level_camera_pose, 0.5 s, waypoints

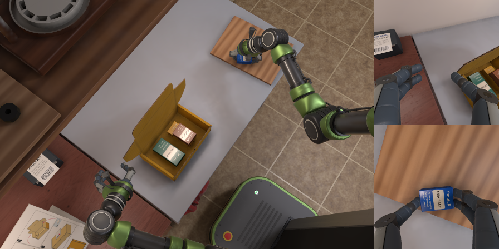R 243 1212 695, 2 98 20, 100 -1 -7, 56, tips 0 -36 145, 12 37 147, -12 37 147. L -239 1067 192, -31 69 66, 90 0 44, 55, tips 0 37 145, 12 -36 147, -12 -36 146. Base. Camera 1994, 0 95 31, 100 0 0
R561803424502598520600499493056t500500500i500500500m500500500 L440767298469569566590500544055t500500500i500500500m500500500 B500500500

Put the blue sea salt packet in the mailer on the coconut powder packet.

R554782415500598521600500502041t500515497i500486498m500486498 L440767298469569566590500544056m500500501
